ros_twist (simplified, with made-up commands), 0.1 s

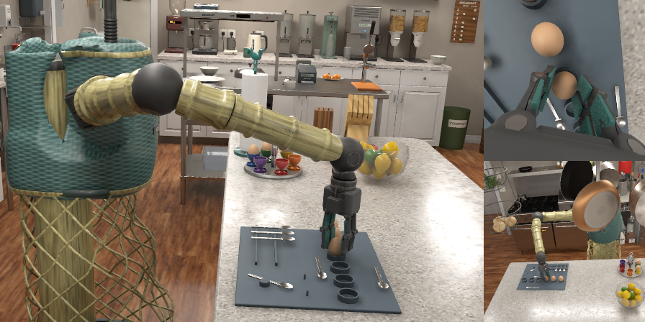R 809 -463 52, -1 0 -100, 88 -48 -1, 40. Base. Camera 750 -1898 665, -13 95 -28, 99 15 4

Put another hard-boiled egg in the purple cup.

twist: {linear: {x: -0.017, y: 0.033, z: 0.144}, angular: {x: 0.00, y: 0.00, z: 0.00}}
gripper: {position: 0.037}
cmd_vel: {linear: {x: 0.000, y: 0.000}, angular: {z: 0.00}}
